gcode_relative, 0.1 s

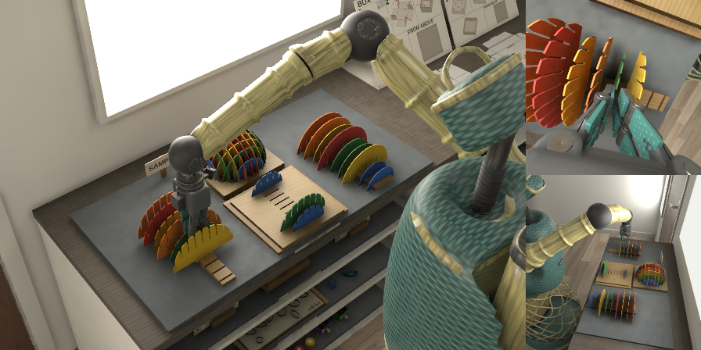R 562 359 859, 0 0 -100, -100 -5 0, 10. Base. Camera -450 907 2063, 59 -44 -67, -60 -80 0

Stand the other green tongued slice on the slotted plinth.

G91 G1 X0.0 Y0.2 Z0.4 A0.0 B0.0 C0.0 S0.0
